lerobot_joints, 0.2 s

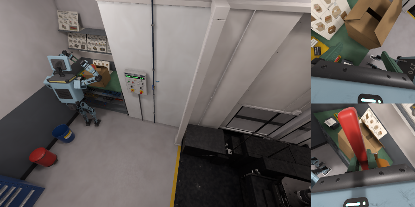R joints 152 77 -64 119 116 -102 -6, 265 -333 1449, 72 28 -63, 66 -54 52, 22. L joints 111 13 -49 66 95 -101 -15, 523 28 1362, 12 -56 -82, -96 -26 4, 110. Torso joints 503. Base. Camera -1506 -1633 2589, 66 5 -75, 8 -100 0
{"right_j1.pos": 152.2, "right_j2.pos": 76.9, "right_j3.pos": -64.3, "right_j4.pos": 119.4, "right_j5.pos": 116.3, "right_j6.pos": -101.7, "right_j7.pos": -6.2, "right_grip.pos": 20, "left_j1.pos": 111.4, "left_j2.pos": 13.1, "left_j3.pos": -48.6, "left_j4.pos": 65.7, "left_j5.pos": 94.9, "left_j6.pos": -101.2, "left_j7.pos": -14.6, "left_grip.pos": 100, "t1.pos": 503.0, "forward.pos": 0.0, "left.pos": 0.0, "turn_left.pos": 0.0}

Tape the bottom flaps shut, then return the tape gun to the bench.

{"right_j1.pos": 149.5, "right_j2.pos": 79.5, "right_j3.pos": -65.3, "right_j4.pos": 117.4, "right_j5.pos": 116.4, "right_j6.pos": -99.7, "right_j7.pos": -6.3, "right_grip.pos": 0, "left_j1.pos": 111.3, "left_j2.pos": 11.8, "left_j3.pos": -48.8, "left_j4.pos": 65.0, "left_j5.pos": 94.6, "left_j6.pos": -100.7, "left_j7.pos": -14.9, "left_grip.pos": 100, "t1.pos": 503.0, "forward.pos": 0.0, "left.pos": -0.1, "turn_left.pos": 0.0}
